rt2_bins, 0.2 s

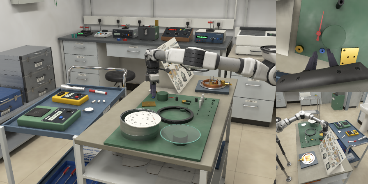R 836 -107 41, -1 -1 -100, -52 85 0, 31. Base. Camera 341 1399 632, 34 -87 -35, -93 -36 -2

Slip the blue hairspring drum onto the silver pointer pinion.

0 128 128 121 128 128 128 182 128 128 128
